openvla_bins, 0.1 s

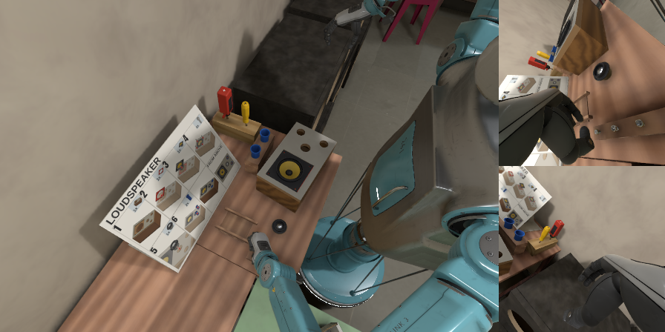R 313 -427 938, 0 50 87, -95 -26 15, 57, tips 15 11 124, 21 82 125, 4 83 125. L 9 274 862, -34 49 80, 7 86 -50, 4, tips 18 -33 107, 18 -61 108, 7 -43 74. Base. Camera 1734, 0 -50 -87

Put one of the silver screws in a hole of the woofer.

128 128 128 128 128 128 151 128 128 128 128 128 128 128 128 128 127 130 128 128 129 129 12 128 128 128 128 128 128 128 128 128 128 128 128
